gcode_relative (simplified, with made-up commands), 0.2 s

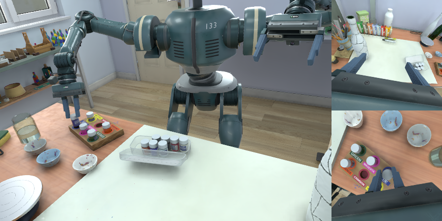R 374 -447 69, 40 14 -91, 32 -95 -1, 27. L 433 265 300, 79 -30 -53, -38 -93 -3, 110. Base. Camera 1052 171 501, -83 -29 -48, -27 96 -11

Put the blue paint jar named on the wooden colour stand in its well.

T1 G91 G1 X-1.0 Y1.0 Z-8.4 A0.0 B0.0 C0.0 S21.7
